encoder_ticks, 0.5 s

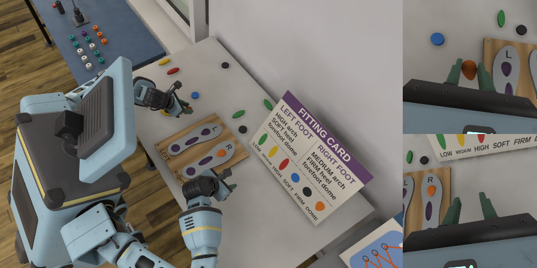R joints 128 69 -92 134 -123 70 65, 516 -270 112, 68 8 -73, 12 -99 0, 39. L joints 94 32 -60 118 -143 96 60, 574 122 74, 66 -6 -75, -11 -99 -1, 32. Torso joints 363. Base. Camera 198 -644 1237, 26 46 -85, 85 -53 -3
3501,2832,1001,3571,651,2849,2782,39,3122,2413,1361,3386,425,3137,2736,32,363,0,0,2048

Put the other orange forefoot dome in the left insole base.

3501,2832,1001,3572,651,2848,2782,39,3140,2270,1311,3263,425,3044,2630,24,363,0,0,2048
